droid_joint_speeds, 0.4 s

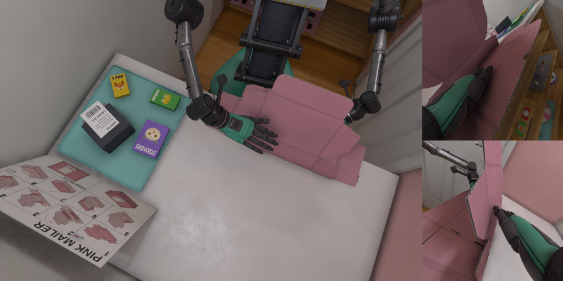R joints 62 19 -51 61 92 -75 -54, 553 -15 867, -16 18 -97, 14 98 16, 28, tips 54 105 73, 26 143 98, 4 153 102, -18 145 98, -39 121 88. L joints -2 27 2 101 74 -56 -62, 461 216 756, 24 -25 -94, -59 73 -35, 29, tips 56 -104 74, 27 -143 97, 4 -153 102, -18 -143 100, -40 -123 86. Torso joints 257. Base. Camera 852 -42 1696, -27 -8 -96, -27 96 -1

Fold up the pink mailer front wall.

[0.05, -0.26, -0.06, -0.58, 0.13, -0.36, 0.03, 0.68, 0.012, -0.005, 0.000, -0.001, 0.000, 0.003, 0.000, 0.000, 0.000, 0.000, 0.000, 0.000, 0.000, 0.000, 0.000, -0.03, -0.05, 0.04, -0.05, 0.15, 0.05, -0.17, 0.86, 0.000, 0.000, 0.000, 0.000, 0.000, 0.000, 0.002, 0.001, 0.001, 0.001, -0.001, -0.003, 0.000, 0.000, 0.000, 0.000, 0.000, 0.000, 0.000]
